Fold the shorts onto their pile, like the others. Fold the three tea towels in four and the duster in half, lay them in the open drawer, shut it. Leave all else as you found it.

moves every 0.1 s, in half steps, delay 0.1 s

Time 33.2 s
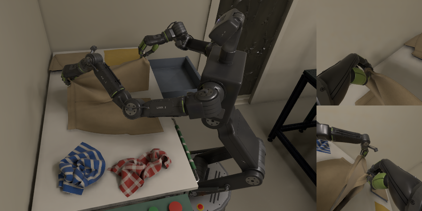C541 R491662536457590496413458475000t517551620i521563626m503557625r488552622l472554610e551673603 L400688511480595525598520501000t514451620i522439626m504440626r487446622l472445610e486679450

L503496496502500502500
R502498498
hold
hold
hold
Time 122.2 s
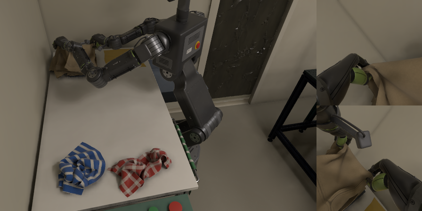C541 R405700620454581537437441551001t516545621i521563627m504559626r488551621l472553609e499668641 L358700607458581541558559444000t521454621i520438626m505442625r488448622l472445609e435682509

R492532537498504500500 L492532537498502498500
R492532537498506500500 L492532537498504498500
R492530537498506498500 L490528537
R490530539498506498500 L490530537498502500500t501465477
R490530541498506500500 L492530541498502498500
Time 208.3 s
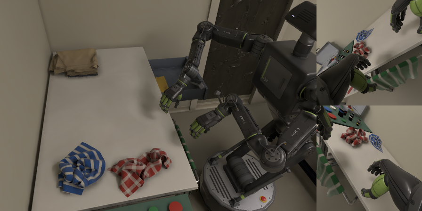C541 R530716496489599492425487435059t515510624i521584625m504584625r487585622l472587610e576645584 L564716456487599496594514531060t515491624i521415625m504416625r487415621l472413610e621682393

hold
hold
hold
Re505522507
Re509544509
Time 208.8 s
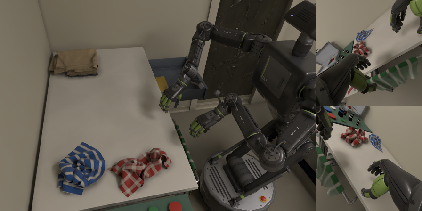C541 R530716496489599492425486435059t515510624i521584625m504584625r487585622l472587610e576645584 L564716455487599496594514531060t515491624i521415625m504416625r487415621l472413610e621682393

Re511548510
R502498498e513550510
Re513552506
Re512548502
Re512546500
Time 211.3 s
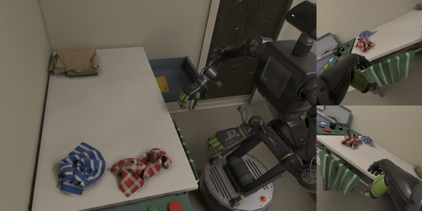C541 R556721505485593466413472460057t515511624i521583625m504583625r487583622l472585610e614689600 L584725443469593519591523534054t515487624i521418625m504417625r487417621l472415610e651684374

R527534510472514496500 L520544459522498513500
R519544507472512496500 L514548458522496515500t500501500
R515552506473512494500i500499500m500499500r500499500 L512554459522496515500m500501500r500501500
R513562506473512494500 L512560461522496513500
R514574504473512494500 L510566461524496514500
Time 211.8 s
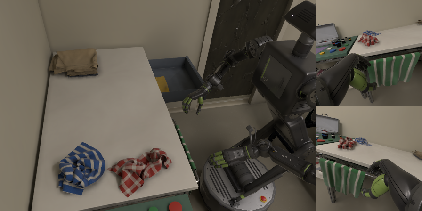C541 R563733507484582445407468480056t515511624i521582625m504582625r488583622l472584610e633696602 L588739433456582537587527542055t515488624i521418625m504418625r487417621l472416609e672680367

R512584502473514494500t500501500 L506570462524494514500e529520512
R510582499472512496500 L505570466522494513500
R508552499482508497500 L503544480513498508500e525530520
R502516500 Le532524519
L500498502e534520519
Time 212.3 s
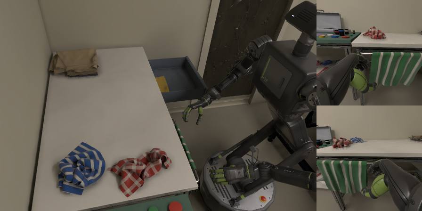C541 R566750506481569430405469496055t515512624i521582625m504582625r488582622l472584610e651706591 L589754425447570548582528550055t515488624i521418625m504418625r487418621l472416609e680686371

Le533522521
Le535522523
Le535522525
Le534524527
R500500500 Le532524529
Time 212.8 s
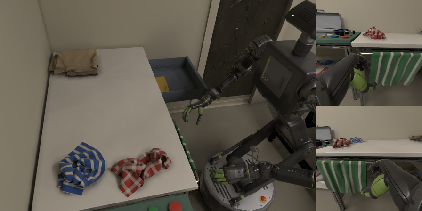C541 R565750506481569431405469496055t515512624i521582625m504582625r488582622l472584610e651706591 L589754425447570548582528550055t515488624i521418625m504418625r487418621l472416609e690692377

Le532524533
Le529522535
Le525522534
Le524520532
L500500500e522520531
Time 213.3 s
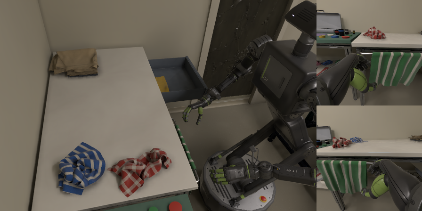C541 R566751506481570431405469496055t515512624i521582625m504582625r488582622l472584610e651706591 L589754425447570548582528550055t515488624i521418625m504418625r487418621l472416609e699699387

R500510500498500500500 L498508498504498503500t500498500i500501500e522524542
R500548500486504498500 L494538485511498508500t500499500e527552593
R503582496476510496500 L496568471517496511500e520574640
R505582497479510495500 L502572474517496509500e499562627
R503558496486506496500 L500550484513496506500e484538583
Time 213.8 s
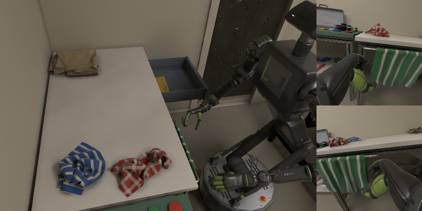C541 R566763506479562424404471504054t515512624i521582625m504582625r488582622l472584610e654710584 L588763421442562553579528554054t515487624i521419625m504418625r487418621l472416609e704710407

R500528498492504499500 L497524492508498503500
R500508500
hold
R500500500
hold
hold
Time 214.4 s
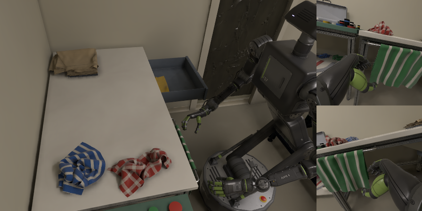C541 R566768506477558422404472507054t515512624i521582625m504582625r488582622l472584610e655713578 L588768420440558555578527556054t515487624i521419625m504418625r487418621l472416609e701715417

R498502500 L498500502
R496502501
L498500502
L498500500
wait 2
R500504500 L500502500
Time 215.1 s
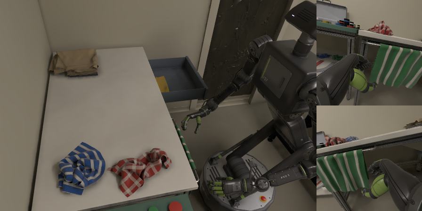C541 R566768506478558422404472507054t515512624i521582625m504582625r488582622l472584610e655714578 L588768420440558555578527556054t515487624i521419625m504418625r487418621l472416609e701715418

R500512500e500514502 L500512500e500514502
R500526498e500528502 L498526500e500530500
R500538500e500540502 L498538500e500540500
R498546500e498544498 L500546500e497544504
R498550500e497544495 L500552500e495546507
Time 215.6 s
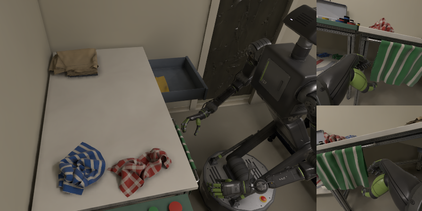C541 R566776506478558422404473507054t515512624i521582625m504582625r488582622l472584610e654721578 L588775420440558555578527556054t515487624i521419625m504418625r487418621l472416609e701723419

R498546500e499542496 L498546500e497542504
R498540500e500540498 L500540500e500540500
R500538500e500540500 L500540500e500540500
R500540500e500540500 L500540500e500540500
R500538500e502540502 L498536500e502538498
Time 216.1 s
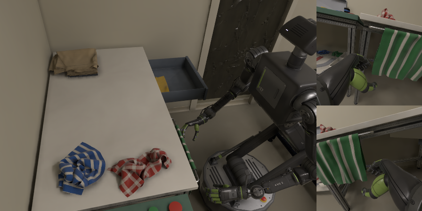C541 R566787506477558422404472507054t515512624i521582625m504582625r488582622l472584610e654731577 L588787420440558555578527556054t515487624i521419625m504418625r487418621l472416609e700732419

R498538500e500540500 L498538500e500540498
R498538500e500540500 L500540500e500540498
R498538500e500540500 L500540500e500540500
R500540500e500540500 L500540500e500540500
R500540500e500540500 L498538500e500540500
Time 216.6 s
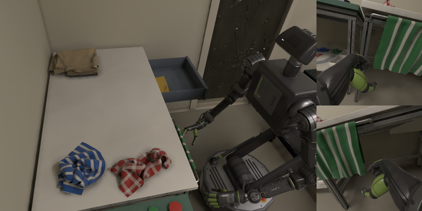C541 R566798506477558422404472507054t515512624i521582625m504582625r488582622l472584610e654742577 L588798420440558555578527556054t515487624i521419625m504418625r487418621l472416609e700743419

R498534500e502538502 L498534500e503538496
R498526500e503536507 L498526500e508534489
R500514500e501522506 L500514500e505520491
Re502506502 Le502506498
R498500500
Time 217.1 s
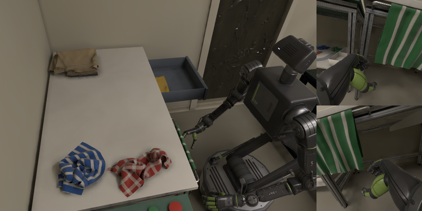C541 R566806506477558421404472507054t515512624i521582625m504582625r488582622l472584610e655751578 L588806420440558555578527556054t515487624i521419625m504418625r487418621l472416609e701753417

hold
hold
R498500500t500501500i500499500m500499500r500499500 L496500499m500501500r500501500l500501500
R488494498l500499500 L488492496
R479488495r500498500l500498500 L477484493t500499500r500502500l500502500
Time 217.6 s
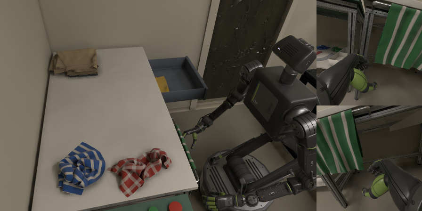C541 R566806506477558422404472507054t515512624i521582625m504582625r488582622l472584610e654751578 L588805420440558555578527556054t515487624i521419625m504418625r487418621l472416609e701753418

R467482491t500506500i500497500m500499500 L465478491t500494500i500503500m500501500
R459480490500498498500t500501500i500499500r500498500l500498500 L457476490t500499500i500501500r500502500l500502500
R455482489t501507500i500496500m500498500 L455478487t500493500i500504500m500503500
R459486490t500500501i500498500m500497500r500498500l500498500 L457482490t499500500i500502500r500502500l500502500
R463490490t500505500i500497500m500499500 L463488490t500495500i500503500m500501500
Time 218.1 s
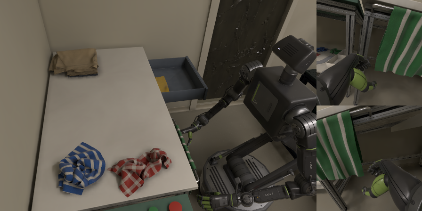C541 R557801504479558421404473506049t515516624i521579625m504580625r488580622l472582610e646751579 L578800418440558555578527556049t515484624i521421625m504420625r487420621l472418609e695751408

R467494491502500500500t500499500i500499500r500498500 L465492493t500501500i500501500m500502500r500502500
R469498489m500499500r500499500 L468496495m500501500
R474502486m500498500l500499500 L470500500l500501501
R479508479 L470508510m500501500
R484512469t500501500m499500500r500499500 L469514520t500499500i500501500r500501500
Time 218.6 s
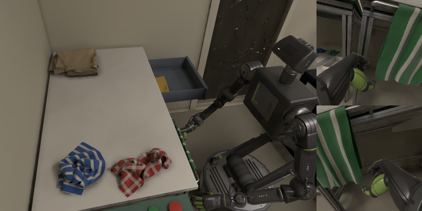C541 R548800500479559422404473506045t515517624i521577625m504578625r488578622l472580610e638752577 L569798416441558555578527556045t515483624i521423625m504423625r487422621l472420609e686751403

R490520460t500501500m500499500 L470520528t501500500l500501500
R493524454t500501500 L471524534t501500500
R498522461t500499500 L479522531t500501500
R500516472t500499500 L484516524
R500508486 L492510511
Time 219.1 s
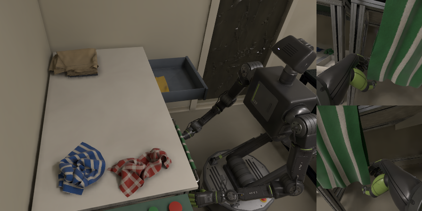C541 R545806490479558422404473506044t515518624i521577625m504576625r488577622l472580610e634756567 L561804424441558556578527556044t515483624i521424625m504423625r487423621l472421609e678755411

L497502504
hold
hold
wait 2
Rt500511500i500489500m500489500r500489500l500490500 Lt500488500i500511500m500511500r500511500l500511500
Rt501511498i500494499m500497499r500494500l500493500 Lt501489498i500506499m500503499r500506500l500506500
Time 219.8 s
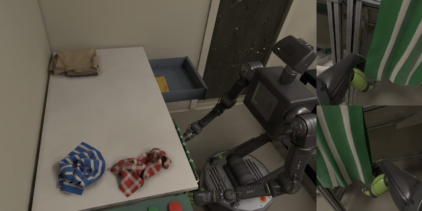C541 R545807488478559422404473506044t515517624i521577625m504576625r488577622l472579610e634756565 L560805425441558555578527556044t515483624i521424625m504424625r487423621l472421609e677756413

Rt500503500i500496500m500496500l500498499 Lt500496500i500504500m500504500r500503500l500502500
Rt500503500i500496500m500496500r500496500l501496499 Lt500497500i500504500m500505500r500504500l500504500
Rt499500501i500497500m500496500l500495500 Lt499500501i500503501m500504501
Ri500495500m500495500 Lt500497500i500504500m500505500l500505500
Rt500504499m500499499 Lt501490498i500506499m500503499
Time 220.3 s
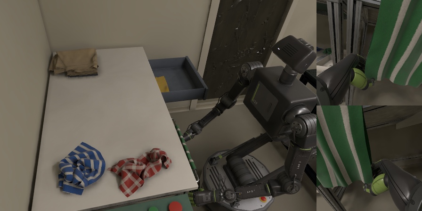C541 R545807488478559422404473506026t515526624i521567625m504567625r488567622l472569609e634756565 L560805425441558555578527556026t515474624i521433626m504433626r487433622l472431610e677756413

Rt502520494i499489497m500495498 Lt502476492i499513496m500507497
Rt500502500i500499500m500499500 Lt500495499i500504499m500502499r500506500l500505500
Rt501507499i500496499m500498500 Lt499507502i500496501m500499501r500501500l500501500
Rt499494503i501501502m500498502r500495500l501494500 Lt499508504i501498502m500501502r500505500l500506500
Rt500499502i500498501m500497501r500494500 Li500501501m500503501r500505500l500506500
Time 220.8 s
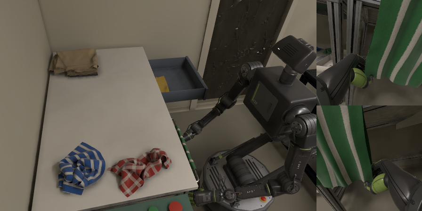C541 R545807488478559422404473506013t516534623i521561624m504564624r488566622l472568609e634756565 L560805425441558555578527556014t515467623i521438625m504436625r487437622l472434610e677756413

Rt499499502i500498501m500496501r500494500l500494500 Li500504500m500505500r500505500
Rt500503501i500495500m500495500r500494500l500494500 Lt500496500i500505500m500505500r500505500l500507500
Rt500505500i500494500m500494500r500494500l500494500 Lt500496500i500504500m500505500r500505500l500506500
Rt500506500i500494500m500494500r500494500l500494500 Li500505500m500505500r500505500l500506499
Rt500506500i500494500m500494500r500494499l500494500 Lt500496500i500505500m500505500r500505500l501507499
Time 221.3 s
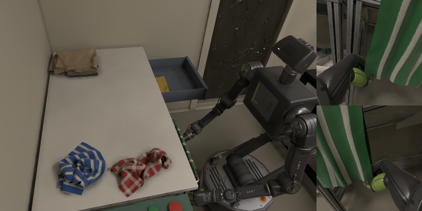C541 R545807488478559422404473506005t515536625i521556626m504557626r488556622l472557610e634756565 L560805425441558555578527556005t515464624i521444625m504443625r487444622l472444610e677756413

Rt500506500i500494500m500494500r500494499l500494500 Lt500496500i500505500m500505500r500505500l501506500
Rt500507500i500494499m500494500r500494500l500494500 Li500505500m500505500r500505500
Rt500507499i500493498m500494499 Lt500495500i500506499m500506500r500505500l500502500
Rt500509498m500498499r500497500 Lt500494500m500506500
Rt502525489i498485494m501493496 Li500506498
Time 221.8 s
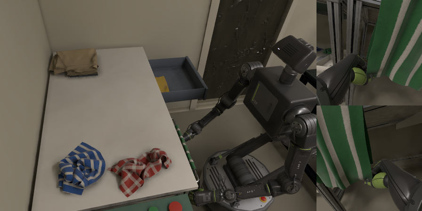C541 R545807488478559422404473506000t515539626i522552626m504550626r488548622l472549610e634756565 L560805425441558555578527556000t515463626i522448626m504450627r487452622l473451609e677756413

Rt505541477i496476488m501489493 Lt502479492i498513495m501506496
Rt507548469i495471485m501486492 Lt504462480i497522489m501511493
Lt507451469i496528485m501514491
hold
Rt508543472 Li496527485
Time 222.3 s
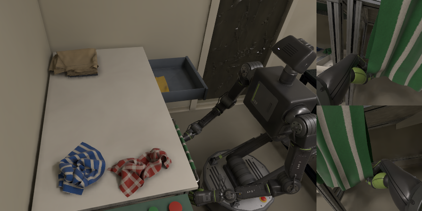C541 R546807488479559422404473506000t514545624i522550626m504550626r487547622l472549610e634756565 L560805425441558555578527556000t514459625i521451625m505452625r487453622l472451609e677756413

hold
Rm501485491
hold
Rt508544472
hold
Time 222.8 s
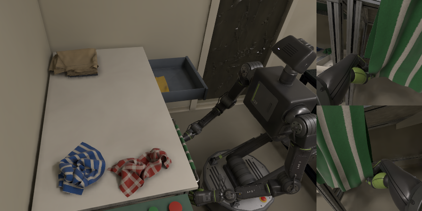C541 R545807488478559422404473506000t513545624i522550626m504550626r487547622l472549610e634756565 L560805425441558555578527556000t514459625i522451625m505452625r487453622l472451609e677756413

hold
R513492506i495472485 L516494504
R531486511 L533486507
R546476515 L551476512500500502500
R556466518 L558468515
R556462520 L558464515
